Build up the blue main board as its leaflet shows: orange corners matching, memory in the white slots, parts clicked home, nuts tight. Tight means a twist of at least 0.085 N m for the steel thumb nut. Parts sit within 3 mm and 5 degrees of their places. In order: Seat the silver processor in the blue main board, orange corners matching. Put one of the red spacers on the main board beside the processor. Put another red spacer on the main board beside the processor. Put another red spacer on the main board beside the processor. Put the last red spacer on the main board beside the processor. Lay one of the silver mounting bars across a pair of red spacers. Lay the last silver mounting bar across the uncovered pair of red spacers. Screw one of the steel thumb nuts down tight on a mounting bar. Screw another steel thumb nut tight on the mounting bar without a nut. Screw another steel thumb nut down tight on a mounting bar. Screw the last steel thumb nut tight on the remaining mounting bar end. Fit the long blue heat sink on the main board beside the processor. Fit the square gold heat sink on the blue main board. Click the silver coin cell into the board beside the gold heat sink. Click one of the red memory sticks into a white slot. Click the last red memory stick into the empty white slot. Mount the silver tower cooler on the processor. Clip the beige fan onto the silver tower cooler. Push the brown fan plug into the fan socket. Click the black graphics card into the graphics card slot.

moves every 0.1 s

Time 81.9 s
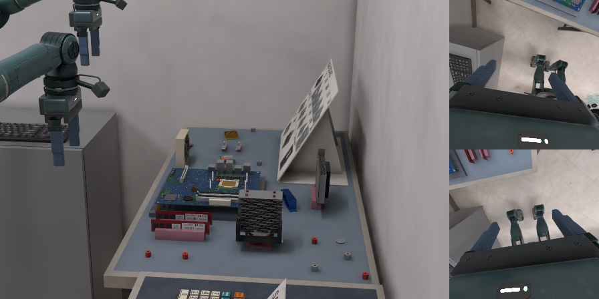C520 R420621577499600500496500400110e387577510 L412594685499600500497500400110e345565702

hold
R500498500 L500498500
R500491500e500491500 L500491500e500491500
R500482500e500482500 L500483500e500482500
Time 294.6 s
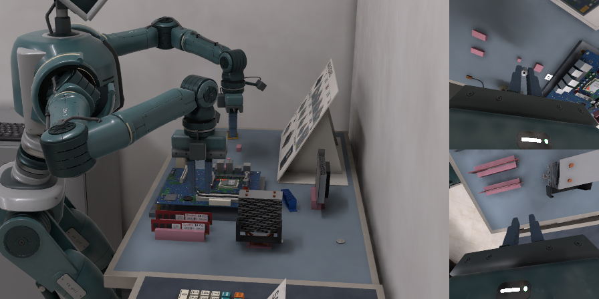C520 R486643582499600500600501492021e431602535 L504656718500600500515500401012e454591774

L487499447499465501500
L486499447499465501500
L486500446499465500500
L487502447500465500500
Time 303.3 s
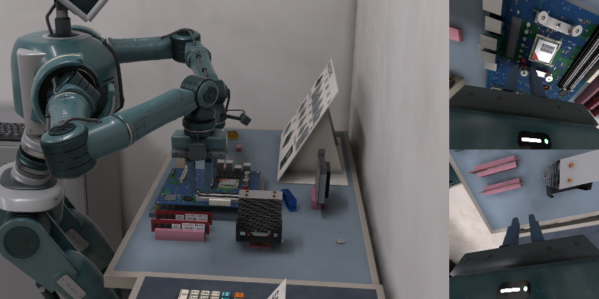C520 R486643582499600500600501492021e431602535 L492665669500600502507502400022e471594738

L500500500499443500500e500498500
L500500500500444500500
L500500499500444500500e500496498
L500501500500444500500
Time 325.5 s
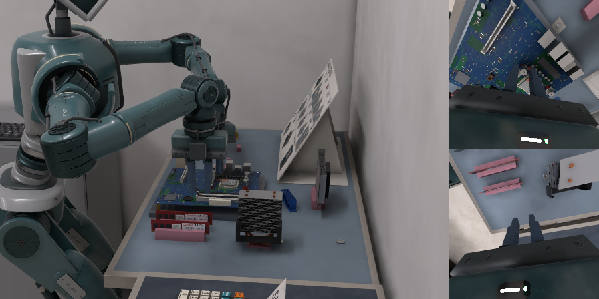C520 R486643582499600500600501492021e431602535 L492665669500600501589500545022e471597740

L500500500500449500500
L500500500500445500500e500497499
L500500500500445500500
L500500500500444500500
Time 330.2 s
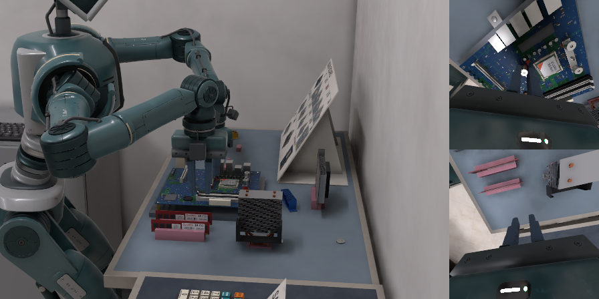C520 R487643582499600500600501492021e431602535 L492665669500600501554501416013e471594738

L500500500500557500500e500501500
L500500500500557500500
L500500500500556500500
L500500500500557500500e500500500
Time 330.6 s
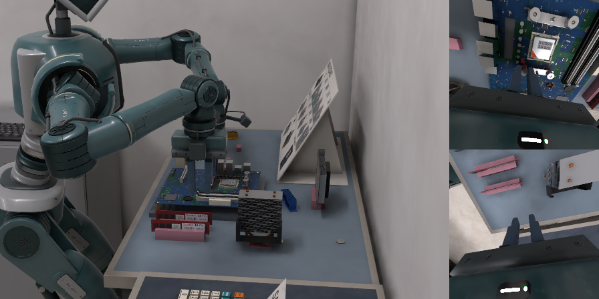C520 R486643582499600500600501492021e431602535 L492665669500600501473501404013e471595739

L500500500500556500500
L500500500500556500500
L500500500500556500500
L500500500500558500500e500501500
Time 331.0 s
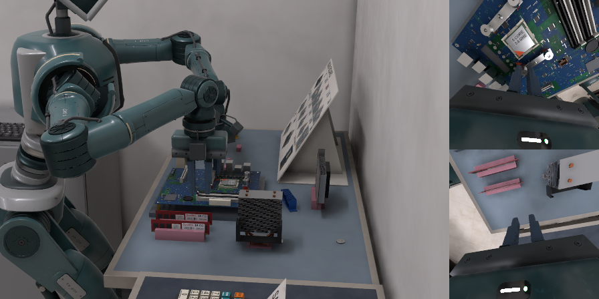C520 R486643582499600500600501492021e431602535 L492665669500600501411500455013e471596739

L500500500500557500500
L500500500500557500500
L500500500500557500500e500500500
L500500501500557500500
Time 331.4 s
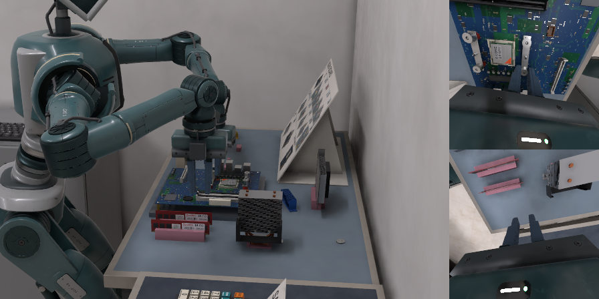C520 R487643582499600500600501492021e431602535 L492665669500600501406499535013e471596739

L500500500500557499500
L500500500500556500500
L500500500500557500500e500498499
L500500500500557500500
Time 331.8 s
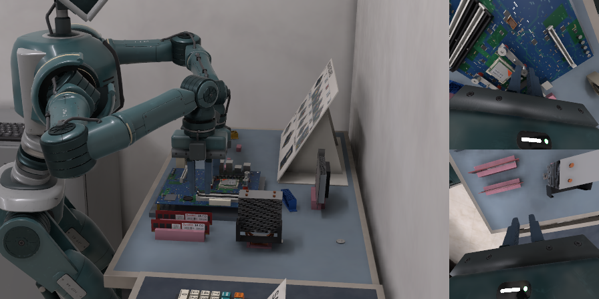C520 R486643582499600500600501492021e431602535 L492665669500600501462499593013e471596739

L500500500500558499500
L500500500500557500500
L500500500500557500500e500500500
L500500500500557500500
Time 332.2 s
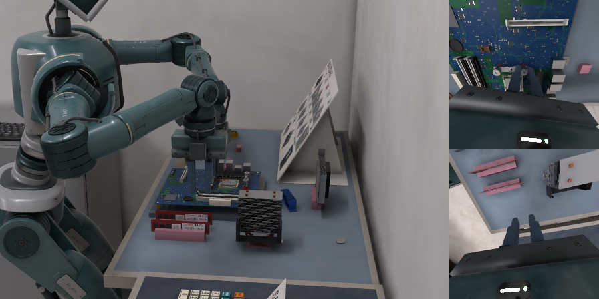C520 R487643582499600500600501492021e431602535 L492665669500600501543499590013e471597739

L500500500500558500500
L500500501500557500500e500501500
L500500500500544500500
L500500500500522500500
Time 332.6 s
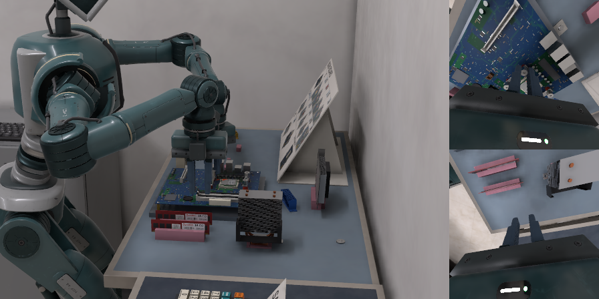C520 R486643582499600500600501492021e431602535 L492665669500600501591500541013e471597739

L500500500500507500500
hold
hold
L500498500
L500497500
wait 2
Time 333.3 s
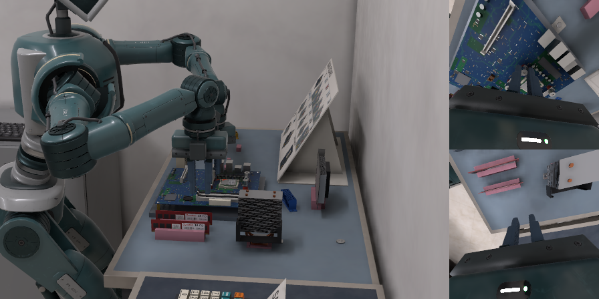C520 R487643582499600500600501492021e431602535 L492665669500600501592500539013e471597739

R502493502500498500540 L500496500500500500510
R505488507500495500540 L500496500500500500508
R514490518500486500540
R524496529500476500540 L500500501
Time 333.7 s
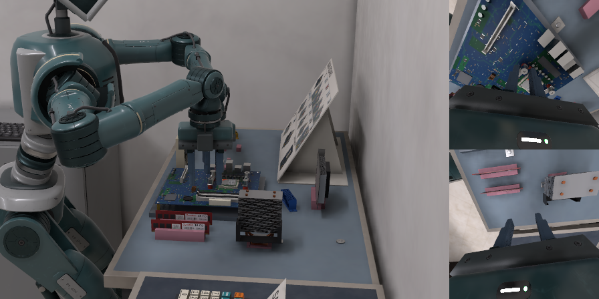C520 R491639588499600500600501506050e436598536 L491664669500600501592500539021e471597739

R530501536500470500540 L501495501
R532503540500468500533e546465522 L501487503500499500500
R532505540500467500500e545467527 L501483513500495500500
R533507540500467499500 L501485527500490500500
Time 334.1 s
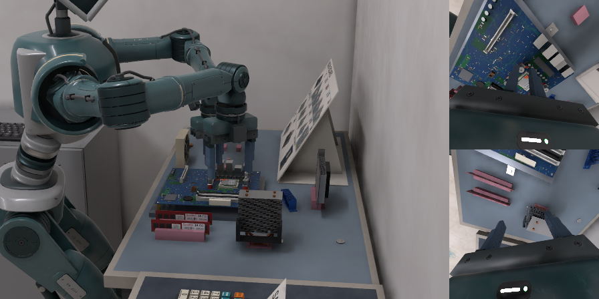C520 R504641604498600500586502551086e455583545 L492659672500600501590499543021e471594742

R533510540501467499500 L503488540500485500500e489490535
R532513540501468500500 L504490549500481500500e484489542
R532515539501468500500 L504491553500480500500
R531517538501469499500 L503491553500480500500
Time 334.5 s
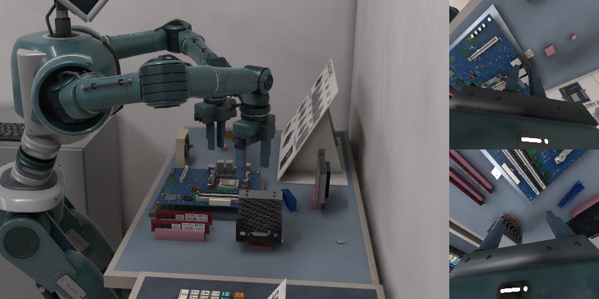C520 R517647621498600500553501585087e472578560 L493654693500600501575499566021e464591759

R531518538501469499500 L504491553500479500500
R531520537500469499500 L504492553500479500500
R530522536500471499500 L504492552501480500500e473495534
R529525535500471499500 L504491553501480500500e472494531
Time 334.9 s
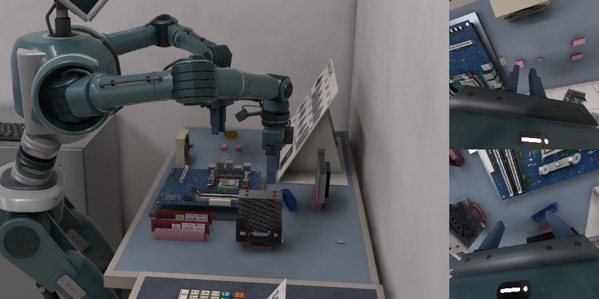C520 R530656637498600500512501599087e485581577 L495651716501600501551499586021e453589775

R527524532501473499500 L504492550500482501500e474497526
R523523527501477499500 L503495545500484501500e477500521
R517519519501484499500 L502499532501488500500e484501514
R510514511500491499500 L501503519501492500500e490500508
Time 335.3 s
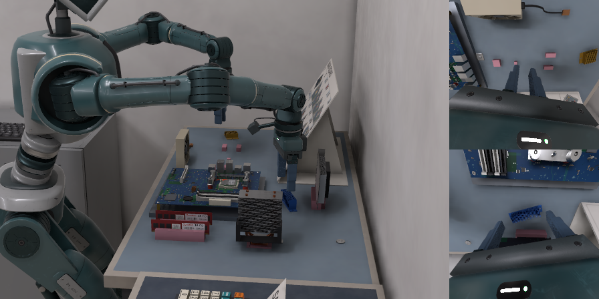C520 R538665647499600500483499598087e491588591 L496649732500600501532499595021e443589784

R505507504500496499500 L501503508e496500503
R501503500500499500500
R501500499 L500500500
hold
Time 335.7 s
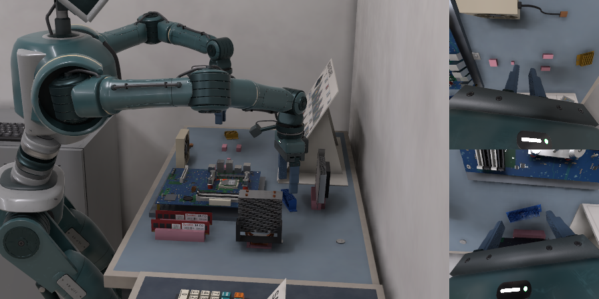C520 R539666648499600500481500598087e492590593 L496650733500600501531499595021e442589785

hold
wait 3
R501506500
R502513499500499500500
R502519499
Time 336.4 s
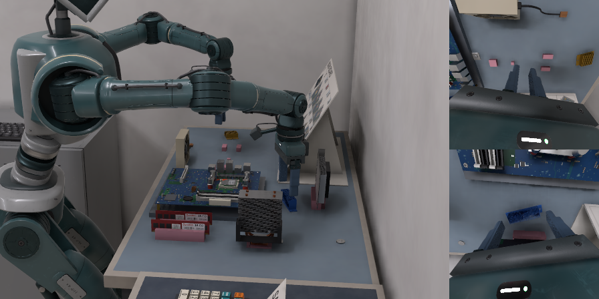C520 R539669647499600500480500598087e492591594 L496650733500600501531499595021e442589785

R501519500
R501515501
R500511501
hold
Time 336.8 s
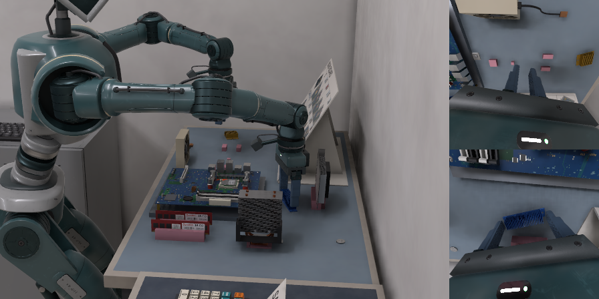C520 R540676647499600500480500598087e493595595 L496650733500600501531499595021e442589785

hold
hold
R500500499500500500460
R500500500500500500460
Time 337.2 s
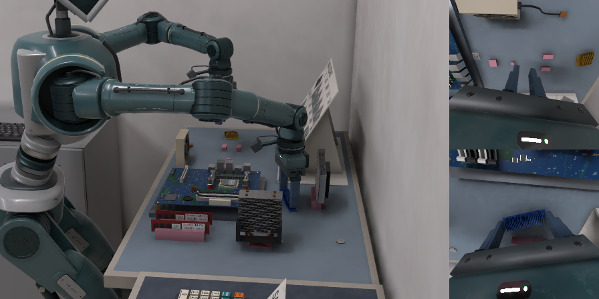C520 R540676647499600500480500598079e493595595 L496650733500600501531499595021e442589785

R500500500500500500460
R500500500500500500460
R500500500500500500490
R500500500500500500490
R500500500500500500490
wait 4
R500492501500499500500
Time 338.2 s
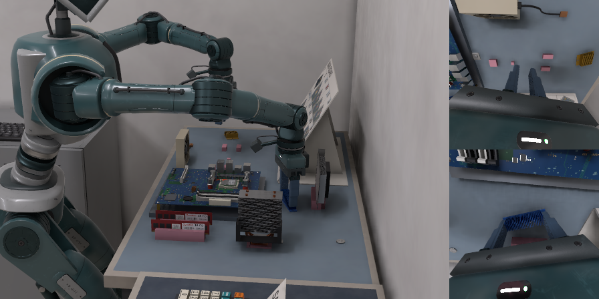C520 R540676647499600500480500598071e493595595 L496650733500600501531499595021e442589785

R498483504500496500500
R492474513500488500500
R485470523500480500500e500481507
R479468531500472500500
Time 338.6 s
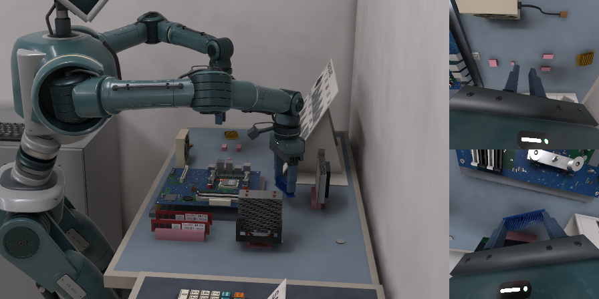C520 R536666653499600500464499593071e493590596 L496650733500600501531499595021e442589785

R474471533500468500500 L500500500
R470478532500466500500
R467485529500464500500
R462494527500463500500
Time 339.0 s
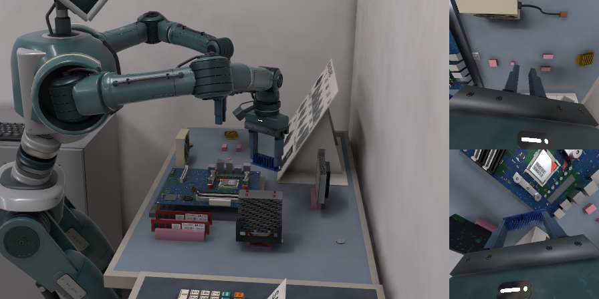C520 R524656666499600500423500564071e493584600 L496650733500600501531499595021e442589785

R460503524500463500500
R461511519500466501500
R465517514500471501500
R476517509500481500500
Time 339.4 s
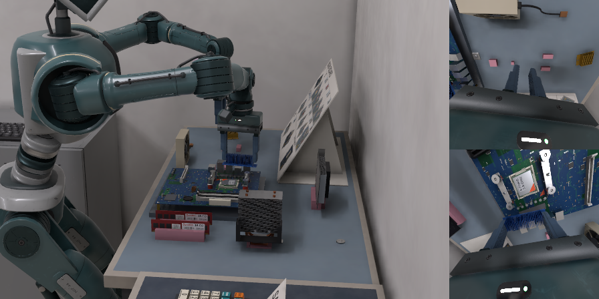C520 R507660674499600500402499519071e493585603 L496650733500600501531499595021e442589785

R488514504500490500500e501503505
R496508502
hold
hold
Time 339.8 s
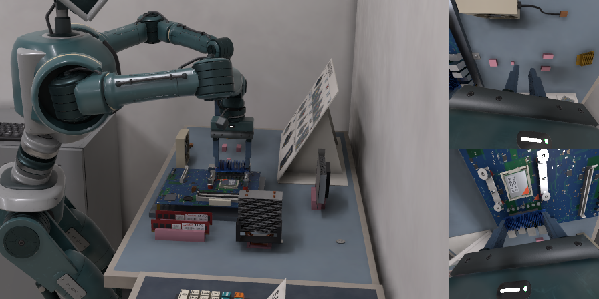C520 R504664676499600500401499510071e493586605 L496650733500600501531499595021e442589785

hold
R500500499
hold
R500500500
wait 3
R500502500
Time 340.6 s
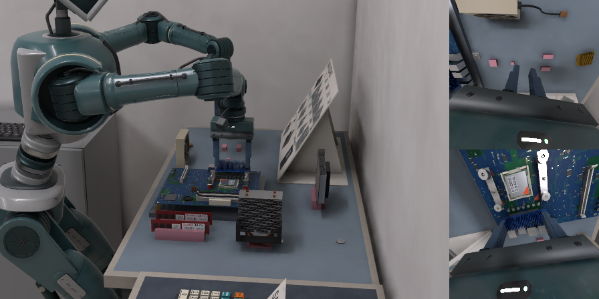C520 R504664676499600500401499511071e493586605 L496650733500600501531499595021e442589785

R500505500
R500506500
R500505500
R500503500
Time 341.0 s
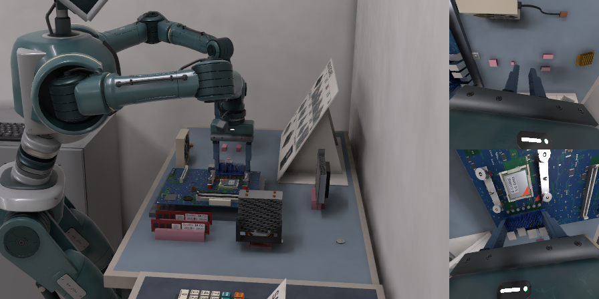C520 R504666676499600500401499510071e494587605 L496650733500600501531499595021e442589785

hold
hold
R500503500
R500505500
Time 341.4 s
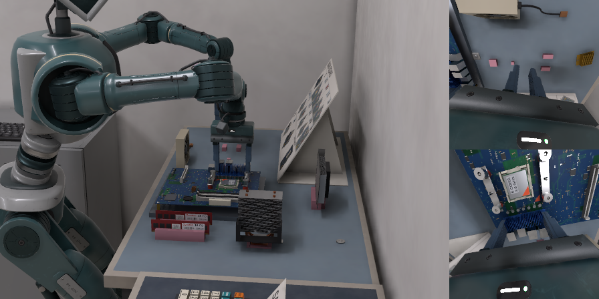C520 R504667676499600500401499511071e494588605 L496650733500600501531499595021e442589785

R500506500
R500507500
R500510500
R500512500
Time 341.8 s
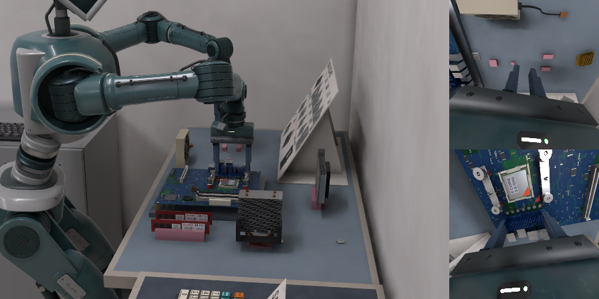C520 R504667676499600500401499511071e494588605 L496650733500600501531499595021e442589785

hold
hold
R500507500
R500504500
R500500500
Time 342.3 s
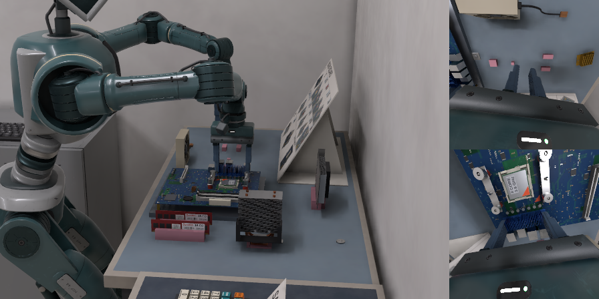C520 R504667676499600500401499511071e494588605 L496650733500600501531499595021e442589785

R500497500
hold
R500496500
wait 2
R500496500500500500510 L500495503500496500533
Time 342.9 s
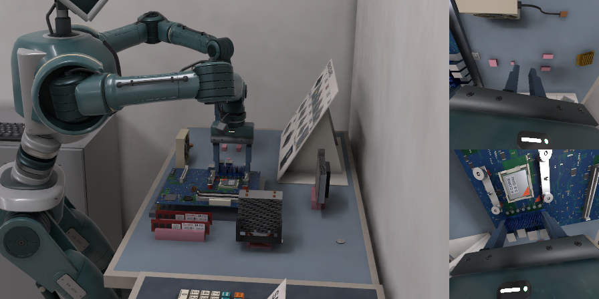C520 R504667676499600500401499511071e494588605 L496650733500600501531499595021e442589785

L501491507500491500500
L503496517500480499500
L505505527500470500500
R499495500 L506511533500463500500
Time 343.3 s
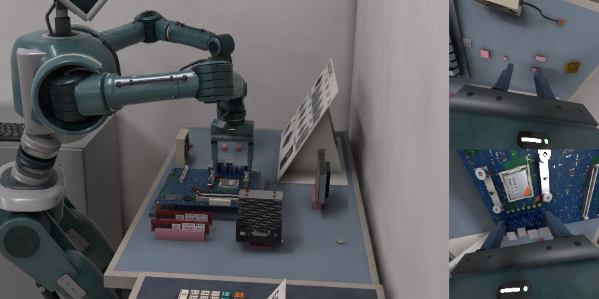C520 R504666676499600500401499511081e494588605 L497648740500600501504499600049e439589787

R499487499 L505512533500462500500
R499482494 L505512532500463500500
R498481487 L506512533500463500500e489503507
R494483472 L506512533500462500500e492502505
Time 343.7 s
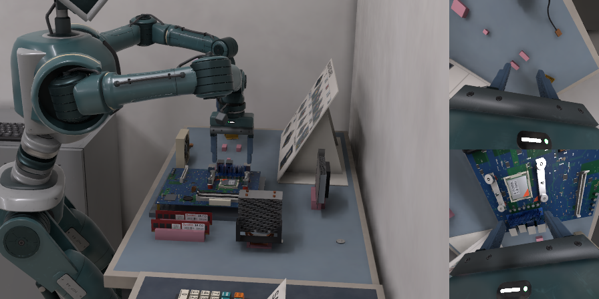C520 R504659673499600500401499511081e493584601 L499654754499600501450499587054e434591790

R492486458 L506511533500461499500e492504505
R490488450 L505512532501462499500e493504504
R490488449 L505512532501462500500
R490489448e476493450 L506512533500462500500
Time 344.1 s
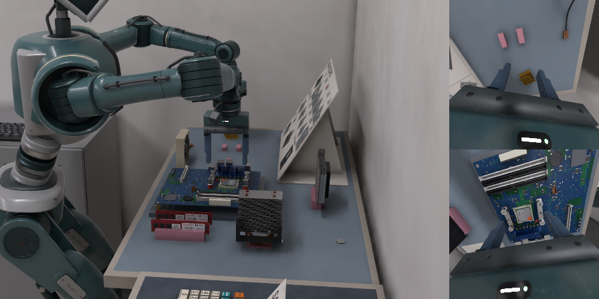C520 R500653654499600500401499511081e487581581 L502659768499600501411499546054e432593792

R490489447499500500500 L506512533500462500500
R489490447 L505512532500463499500
R489491448 L505512528500467499500
R490491447 L503512522500475500500
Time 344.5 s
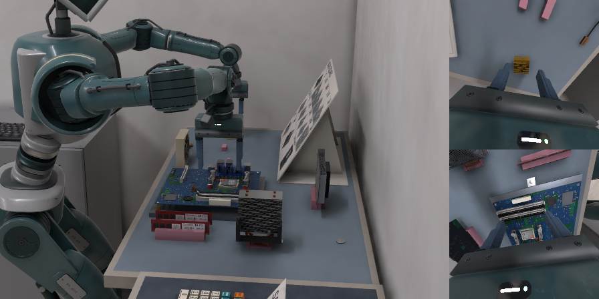C520 R496649631500600500401500511081e473581561 L504664781500600500400500493054e431596792

R490491447 L502511513501484500500
R490491447 L501506506
R490491447 L501502502500498500500
R490492446
